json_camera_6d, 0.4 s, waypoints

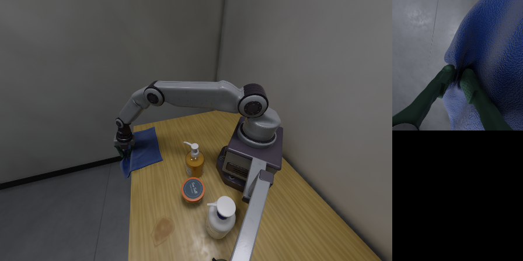R -375 125 697, -28 76 59, 91 1 41, 11. Camera 1301, 0 -73 -69
{"arm": {"position": [-0.375, 0.125, 0.697], "rotation": [-0.307, -0.652, 0.694, 0.911, 0.010, 0.412], "gripper": 0.011}}

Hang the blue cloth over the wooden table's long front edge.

{"arm": {"position": [-0.376, 0.123, 0.695], "rotation": [-0.305, -0.650, 0.696, 0.911, 0.012, 0.411], "gripper": 0.033}}
